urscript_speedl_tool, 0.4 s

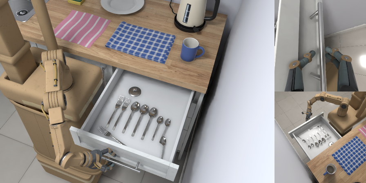R -86 1049 452, 70 65 27, -28 61 -74, 24, tips 0 -19 122, 10 19 123, -10 19 123. Camera 1081, 2 79 62, 100 -2 0

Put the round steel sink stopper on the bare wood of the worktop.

speedl(in_tool([0.000, -0.001, -0.013, 0.00, 0.00, 0.00]), a=5)
rq_move(196)
set_thumb([0.000, -0.002, 0.000])
set_index([0.000, 0.000, 0.000])
set_middle([0.000, 0.000, 0.000])
